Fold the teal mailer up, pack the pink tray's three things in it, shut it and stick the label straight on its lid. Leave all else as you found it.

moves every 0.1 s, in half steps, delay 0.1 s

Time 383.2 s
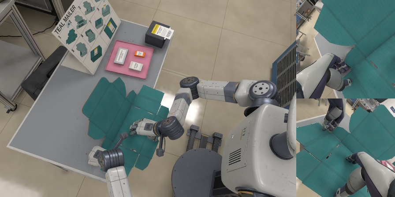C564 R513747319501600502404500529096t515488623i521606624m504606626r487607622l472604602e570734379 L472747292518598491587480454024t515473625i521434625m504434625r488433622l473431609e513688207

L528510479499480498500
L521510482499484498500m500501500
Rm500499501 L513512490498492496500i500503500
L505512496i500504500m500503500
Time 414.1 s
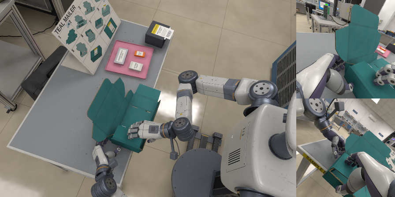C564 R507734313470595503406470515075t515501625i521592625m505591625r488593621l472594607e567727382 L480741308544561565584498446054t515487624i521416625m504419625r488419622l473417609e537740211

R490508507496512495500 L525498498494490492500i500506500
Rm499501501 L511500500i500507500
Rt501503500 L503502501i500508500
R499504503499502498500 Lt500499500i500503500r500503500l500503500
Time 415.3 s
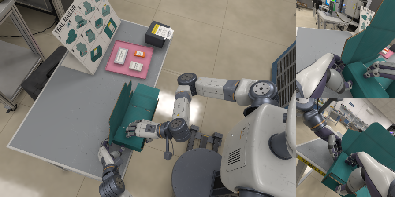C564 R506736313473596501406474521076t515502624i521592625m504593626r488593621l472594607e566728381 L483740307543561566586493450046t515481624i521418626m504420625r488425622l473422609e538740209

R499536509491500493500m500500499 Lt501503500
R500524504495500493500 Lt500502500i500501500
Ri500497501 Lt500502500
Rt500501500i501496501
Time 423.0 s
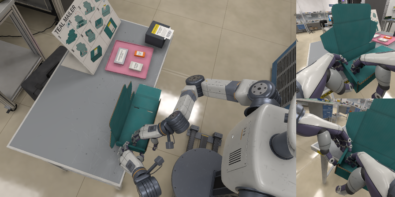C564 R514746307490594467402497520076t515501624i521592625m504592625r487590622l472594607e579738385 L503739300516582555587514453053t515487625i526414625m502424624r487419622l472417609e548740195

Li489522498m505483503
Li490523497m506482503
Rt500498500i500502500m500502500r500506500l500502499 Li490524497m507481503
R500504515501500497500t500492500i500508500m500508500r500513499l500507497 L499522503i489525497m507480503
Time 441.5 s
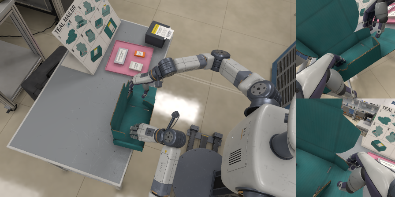C564 R506742370486594468403494524053t515513624i521582626m504580625r487581622l472583609e609722415 L514749325492598517595512470092t515506624i521400626m503399625r488399622l472401605e525732232

R505502430 L497526499
R487502423i501499500
R479502424
R478502433 Lm501504503
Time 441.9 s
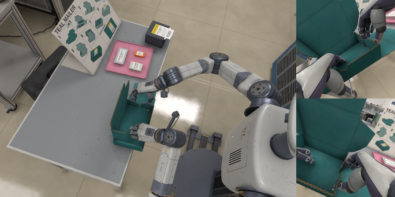C564 R508742356486594468403494524052t514513624i520580625m504580625r487581622l472583609e602727410 L514749325492598517595512471092t515506624i521400626m504400625r488399622l472401605e525732232

R483502451
R489504474i501501500
Lm500503502
Ri500501500
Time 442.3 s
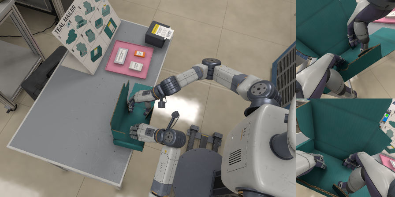C564 R506742348486594468403494524051t514514624i522580625m504580625r487581622l472583609e597729406 L513749325492598517595513471092t515506624i521400626m504400626r488399622l472401605e525732232

Rt501499500
Rm500501500
Rt501499500
hold
R495506504
hold
Lm500503501
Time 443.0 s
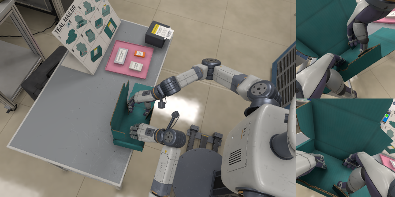C564 R506742348486594468403494524052t515513624i521580625m504580625r487581622l472583609e597729407 L514749325492598517595512471092t515506624i521400626m504400625r488399622l472401605e525732232

hold
Rm500502500
Lm500503502
R500504515e509490511
R505504537
R511502561 Lm500503503
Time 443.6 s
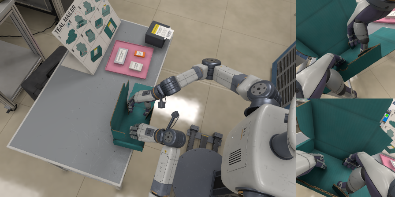C564 R506742350486594468403494524052t516513624i521580625m504581625r487581622l472583609e599728409 L513749325493598517595512471092t515506624i521400626m504400624r488399622l472401605e525732232

R515502576m500499500
R508498579506498493500
R495494576516494487500
R482488566524492481500t499500500 Lm500503503
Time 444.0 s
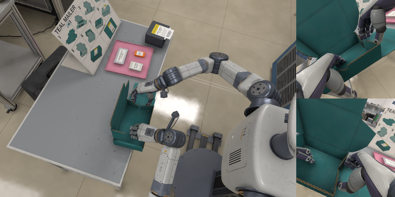C564 R509742364489595470403496523053t516513624i521580625m504581625r487581622l472583609e605722415 L514749325493598517595512471092t515506624i521400626m504399625r488399622l472401605e525732232

R477486560529490477500
R474486552531490476500
R471492549529490477500
R470510541523494482500
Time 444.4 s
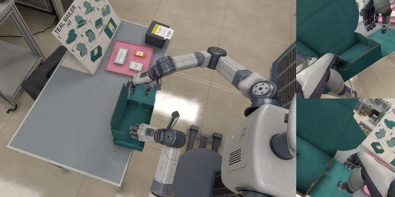C564 R506739376505599490402506517053t515513624i521580625m504581625r487581622l472583609e595715415 L514749325492598517595512471092t515506624i521400626m504400625r488399622l472401605e525732232

R467532529513496490500
R474548515507498495500
R485552506
R503542501
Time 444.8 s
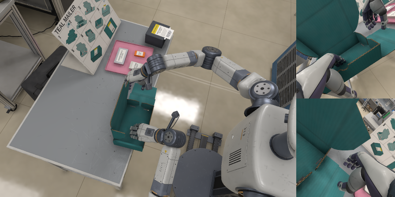C564 R501744381512599498402512515053t515513624i521580625m504581625r487581622l472583609e592716412 L514749325492598517595512471092t515506624i521400626m504400625r488399622l472401605e525732232

R516524497
R529512496500506500500 Lm500502502
R535512496499512498500i500497500
R527512497498514496500
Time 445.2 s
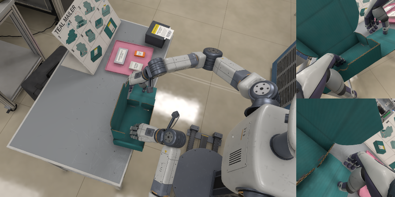C564 R505747381510599498402510517055t515513624i521583625m504582625r487581622l472583609e596717414 L514749325492598517595512471092t515506624i521400626m504399625r488399622l472401605e525732232

Ri499495500
Rm500496500
Ri499494500m500495500
Ri500494500m500494500 Lm499501502
R502510504m500493500
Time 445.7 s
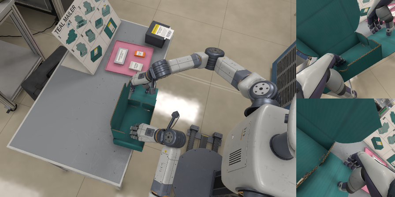C564 R507747380510599498403510522055t515513624i521582625m504584626r487581622l472583609e597717414 L514749325493598517595512471092t515506624i521400626m504400625r488399622l472401605e525732232

R501498506i500494500m500492499
R501482513498502496500m500492499
R509466516494504501500
R522460517489508505500e528478521 Lm499500502
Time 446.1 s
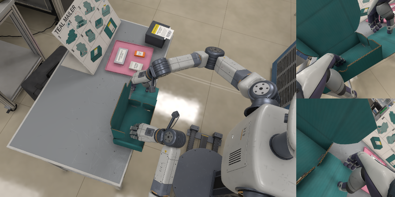C564 R508743382510599496403511523049t515513624i521577625m504577625r487581622l472583609e598716415 L514749325493598517595512470091t515506624i521400626m504401625r488399622l472401605e525732232

R532474515480514509500i500502500m500502500e552484526
R538492512474518511500i500504500m500504500 Lm499499502
R540504511471518512500
R540506511471520512500
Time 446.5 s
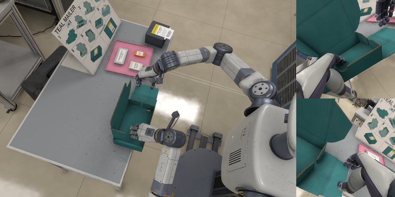C564 R516740384502598480405508531052t515513624i521580625m504580625r487581622l472583609e610713420 L514749325493598517595512470092t515506624i521400626m504400625r488399622l472401605e525732232

R540506511469520513500 Lm499499503
R539506510469520515500
R539508510471520514500
R540510511471520512500 Lm499499502
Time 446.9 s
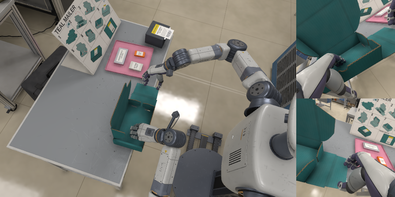C564 R524740385487591461410506543052t515513624i521580625m504580625r487581622l472583609e628709423 L514749325493598517595512470092t515506624i521400626m504400626r488399622l472401605e525732232

R540510511471520512500
R540508511471520512500
R539508510469520515500
R537510510469520515500 Lm499498502
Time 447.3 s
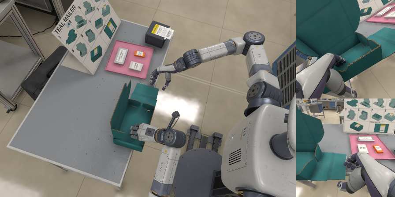C564 R532741386472580447416507554052t515513624i521580625m504580625r487581622l472583609e644693425 L514749325493598517595512470092t515506624i521400626m504400626r488399622l472401605e525732232

R536514509471520514500
R535518505472518512500
R527540502478512509500 Lm499498501
R513558501483508507500
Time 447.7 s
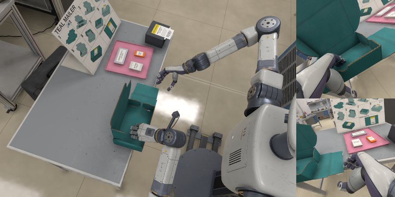C564 R539744387459567438422510562052t515513624i521580625m504580625r487581622l472583609e648675425 L514749325493598517595512470092t515506624i521400626m504400626r488399622l472401605e525732232

R503568501 Lm499498501
R496560502
R494540501
Lm500498502
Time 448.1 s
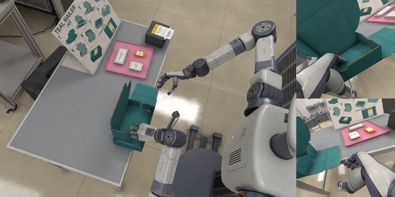C564 R540755386457564436423511563052t515513624i521580625m504580625r487581622l472583609e647683426 L514749325493598517595512470092t515506624i521400626m504400625r488399622l472401605e525732232

hold
hold
R496504502499500498500
hold
R494504492
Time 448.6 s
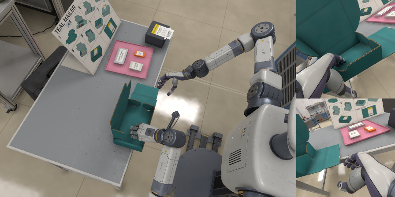C564 R540755386457564436423512563052t515513624i521580625m504580625r487581622l472583609e647684426 L514749325493598517595512470092t515506624i521400626m504400625r488399622l472401605e525732232

R491506473500502500500
R491506463 Lm499498503
R491500465
R492480475
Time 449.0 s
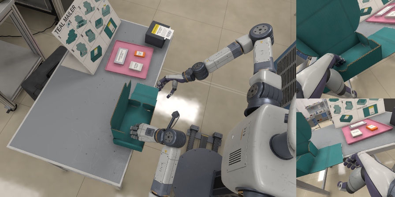C564 R539756381456564436424511564052t515513624i521580625m504580625r487581622l472583609e646688425 L514749325493598517595512470092t515506624i521400626m504400625r488399622l472401605e525732232

R491454489502494499500
R491444495503486501500
R490450498504476500500
R488460497505472502500
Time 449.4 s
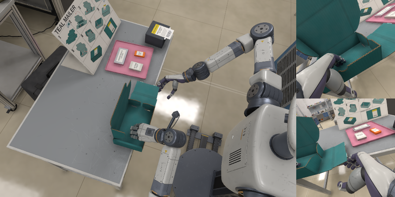C564 R538747378460565435420510559052t515513624i521580625m504580625r487581622l472583609e647683426 L514749325492598517595512470092t515506624i521400626m504400626r488399622l472401605e525732232

R484464498508470503500i501500500 Lm500497501
R484470498508470503500
R485472495509468505500
R483474492510464509500
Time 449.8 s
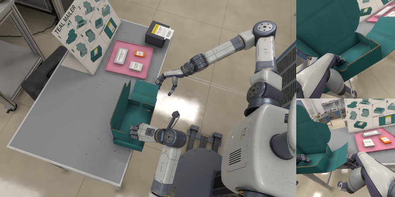C564 R537740378472567432410506542052t515513624i521580625m504580625r487581622l472583609e646683426 L514749325493598517595512470092t515506624i521400626m504399625r488399622l472401605e525732232

R483478490512464512500 Lm499498502
R481482491511464517500
R481486491511466517500 Lm499499502
R481488491514466518500
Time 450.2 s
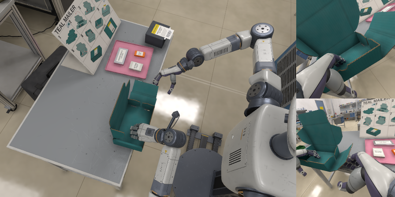C564 R535735376482571432402494520052t515513624i521580625m504580625r487581622l472583609e644688426 L514749325493598517595512470092t515506624i521400626m504399625r488399622l472401605e525732232

R481488491514466518500
R481488491512466519500i500502500
R478490490512468519500e473538498
R478490490513468521500
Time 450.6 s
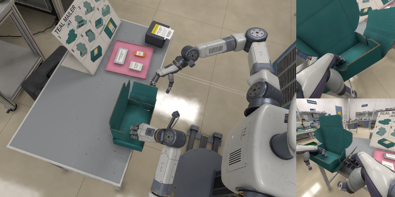C564 R532732374488575435402481496052t515513624i521580625m504580625r487581622l472583609e639696426 L514749325493598517595512470092t515506624i521400626m504399625r488399622l472401605e525732232

R477492488514470522500 Lm500500502
R477494486514470522500
R476496484513472525500
R476498484513472525500
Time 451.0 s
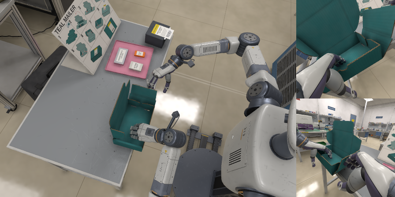C564 R528730371489579440409468473052t515513624i521580625m504580625r487581622l472583609e633704425 L514749325493598517595512470092t515506624i521400626m504399625r488399622l472401605e525732232

R476498484513474525500
R476498484513474525500 Lm499500502
R475498482511474526500i500502500
R476500484509472527500
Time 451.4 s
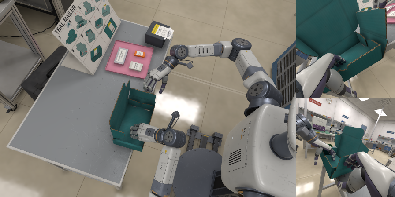C564 R524729368485582445423456454052t515513624i521580625m504580625r487581622l472583609e626712422 L514749325493598517595512470092t515506624i521400626m504399625r488399622l472401605e525732232

R475504487507474527500
R474508489504476529500
R472512490500476530500 Lm499501502
R471516493498476531500i501502500
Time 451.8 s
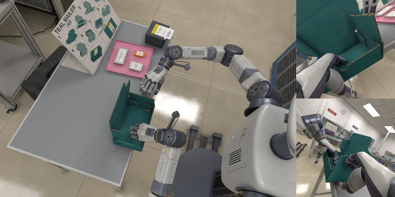C564 R520729365479581445443444440052t515513624i521580625m504580625r487581622l472583609e619720418 L514749325493598517595512470092t515506624i521400626m504399625r488399622l472401605e525732232

R469516494498476531500
R470516495498476531500
R469520489497478529500
R470522480496480526500i499502500e459528470
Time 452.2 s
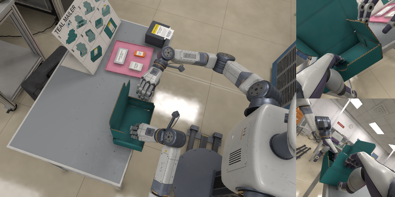C564 R515731364471574440467433433052t515513624i522580625m504580625r487581622l472583609e611729412 L514749325493598517595512470092t515506624i521400626m504399625r488399622l472401605e525732232

R471524469501486517500e464518476
R475524461509492505500e470506486 Lm500501502
R482520462511498500500i499502501
R489512479507500497500
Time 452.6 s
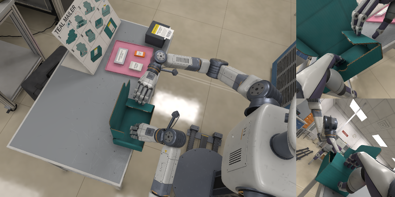C564 R510735357469572438480431430053t515513624i521581625m504580625r487581622l472583609e605731408 L514749325493598517595512470092t515506624i521400626m504399625r488399622l472401605e525732232

hold
Rm500501501
Ri500499500 Lm499502502
R494506501t500505500i501497500m500496501r500495500l500494500
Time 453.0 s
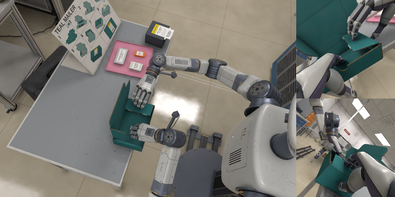C564 R510735356470574439480433429054t515513624i520582626m504580625r487581622l472583609e605731408 L514749325493598517595512470092t515506624i521400626m504399625r488399622l472401605e525732232

R482504499i501496499m500495500
R471504497502498499500t500505500m500495500r500495500l500495500
R472506496512498497500t501500500i500495500m500499500r500495500l500495500
R482510493523500492500i500495500r500495500l500494500
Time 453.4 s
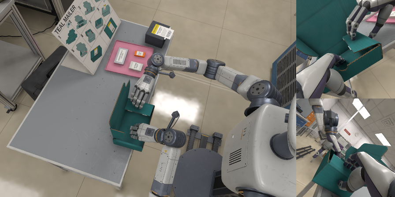C564 R507735355470575441480435427047t516515624i521578625m504577625r487575622l472576609e601730407 L514749325493598517595512470092t515506624i521400626m504399625r488399622l472401605e525732232

R490512491528500490500t499500500i500499500r500495500 Lm500502503
R493512494529500492500t499508499i499498499m500497499r500499500l501500500
R494518496529500492500t499509499l500502500
R495524498529500492500i500498500l500501500
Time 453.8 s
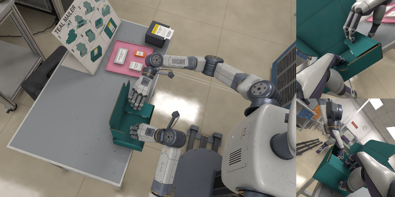C564 R506737355475587457477452416044t516517624i521576625m504576625r487572622l473573609e598725410 L514749325493598517595512470092t515506624i521400626m504399625r488399622l472401605e525732232

R495528498530500489500i500497501m500498500r500499500
R495530498530500489500t501504500i500497500m500497500 Lm499503502
R495530498528500490500t501504500i500496500m500497500r500498500l500498500
R496532500529500492500t501504500i500496500m500497500r500497500l500497500
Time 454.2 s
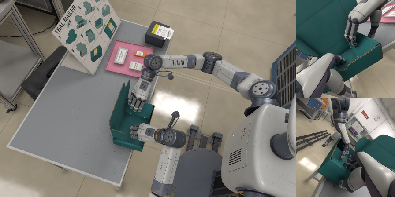C564 R506741355480595476475471408037t515522624i521573625m504573625r487571622l472573609e594721411 L514749325492598517595512470092t515506624i521400626m504399625r488399622l472401605e525732232

R496530502529500492500t501504500i500496500e480478504
R497528503531502491500t501504500i500496500m500497500r500497500l500497500
R496522506530502489500t501505499i500496499m500497500r500499500l500497500
R496516506527500491500t500506499i500496499m500497500r500498500
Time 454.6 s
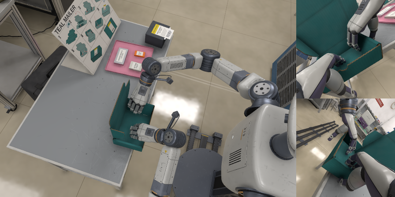C564 R507746356485599496473492404029t516526624i521570625m504570625r487568622l472569609e590717411 L514749325492598517595512470092t515506624i521400626m504399625r488399622l472401605e525732232

R496508506517500495500t500507499i500496500m500497500l500498500
R498502505t499506499i500496500m500497500l500498500
R498500505t500507498i500494499m500496499r500498499
R496500506t500508498i500492498m500494499r500497499l500497500
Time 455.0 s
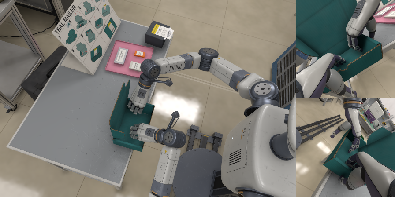C564 R507746356487599503473500404024t516530623i521569625m504569625r487568622l472567609e588715411 L514749325493598517595512470092t515506624i521400626m504399625r488399622l472401605e525732232

R496498506t501509498i500491498
R496496506t501510498m500494499 Lm499503502
Rt501511497i500491498m500494498
Rt501513497i500489498m500492498l501499500
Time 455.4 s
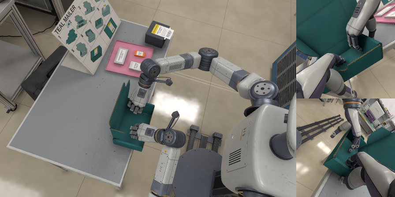C564 R507746357488599504473500404022t516531623i521568625m504568626r487567621l472565609e588715411 L514749325493598517595512470092t515506624i521400626m504400625r488399622l472401605e525732232

R497496503t501514495i499488497m500492497r500498500
Rt501515495i499487497m500491497l500498500
Rt501517494i499487496m500491497r501497499
R496500500t501509498i500493499m500495499r500499500
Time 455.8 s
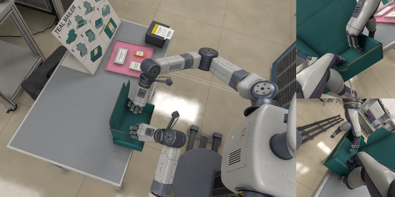C564 R507746357488599504473500404020t516531623i521567625m504567625r487566622l472563609e588715411 L514749325493598517595512470092t515506624i521400626m504400625r488399622l472401605e525732232

R493502494t500499500i500501500m500501500r500501500l500501500
R493506488t500498500i500504500m500504500r500503500l501504500
R493512488t500498500r500504500 Lm499502502
R492516492i500503500m500503500l500503500
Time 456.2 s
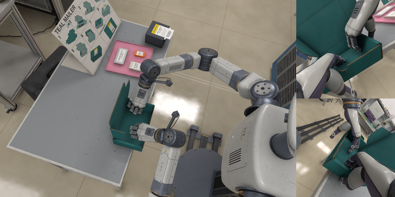C564 R507746355487599504473500404029t516525624i521569625m504569625r487568621l473566609e588715411 L514749325493598517595512470092t515506624i521400626m504399625r488399622l472401605e525732232

R494518496 Lm500503502
Rt501505499
R497512497i501500500
Rt501507498
Rt501508498
Rt499504500i500502501m500499500r500497500l500501500
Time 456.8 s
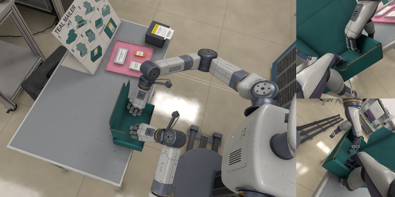C564 R506747355487599504473500404032t516523624i521570625m504570625r487569621l472567609e587716410 L514749325493598517595512470092t515506624i521400626m504399625r488399622l472401605e525732232

Rt500509499i500498500m501498499r500496500
R497510499t501520495i500492498m501495498
Rt503532489i500486496m501492497
R496510500t503536486i499484495m500492497
Rm500493498r500499500l500499500
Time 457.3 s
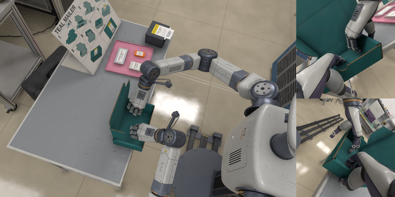C564 R506748355487599504472500404023t516527624i521565624m505565623r487566621l472568609e588716410 L514749325493598517595512470092t515506624i521400626m504399625r488399622l472401605e525732232

R496508495r500498500l500498500
R497506497t504532487i500488497
R496504500r500499500 Lm500504502
R496502502
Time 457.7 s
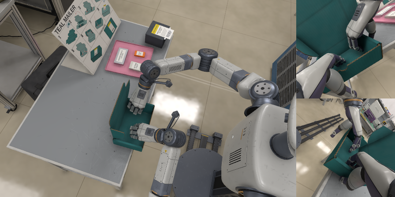C564 R507748356487599504473500404018t515530623i520563623m504564623r487564622l472566609e588716411 L514749325493598517595512471092t515506624i521400626m504399625r488399622l472401605e525732232

R496500502
R498498501t503528488m500495498
R498496501t503529488i500486496m500492498r500497500l500497500
R497494499 Lm500503503
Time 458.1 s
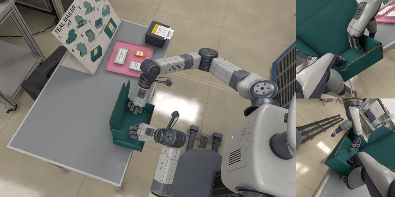C564 R507748357488599504473500404013t516535623i521562624m504563623r487564622l472566609e589716411 L513749325493598517595512471092t515506624i521400626m504400625r488399622l472401605e525732232

Ri499486495m500491498r500496500l500496500
R496492495t503527488i499488496m500493498r500496500l500496500
Ri499488496m500493498r500496500
R495492493t504527487l500497500
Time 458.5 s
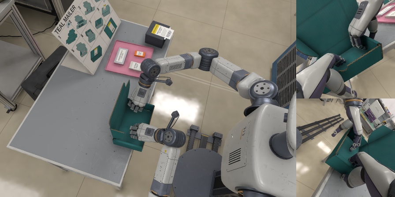C564 R507748358488599504473500404004t516538622i521557623m504558623r487559622l472561609e589716411 L513749325492598517595512471092t515506624i521400626m504400625r488399622l472401605e525732232

Rt504528486i500488495m501492497r501495498
Rt504529486i500487495r501495498l500498500
Ri499488495
Rm500493497 Lm500502503
Rt504530485r500497499
L499516498
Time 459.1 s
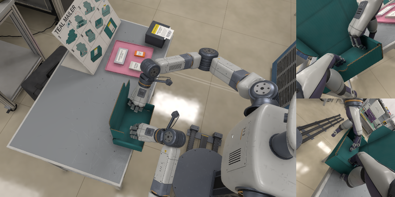C564 R507747358488599504473501404004t516537623i520556623m504557623r488557621l472558609e589716411 L513749325492598517595512471092t515506624i521400626m504400625r488399622l472401605e525732232

L499498498
R490494498 L497486508499502487500
R481494502r500496498l501498499 L494484522503504488500
R467498510500502500500 L490488543512504486500m500501499
